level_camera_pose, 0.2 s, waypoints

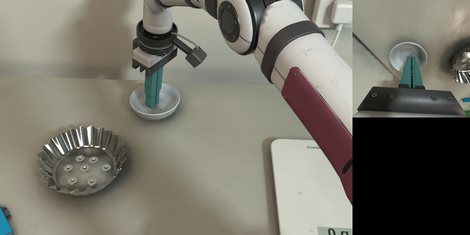R -58 546 649, -11 99 9, -61 0 -79, 1. Camera 578, -1 68 74, 100 2 0
R485636412489599509439500421001

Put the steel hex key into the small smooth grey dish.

R485639412489599509439500421000
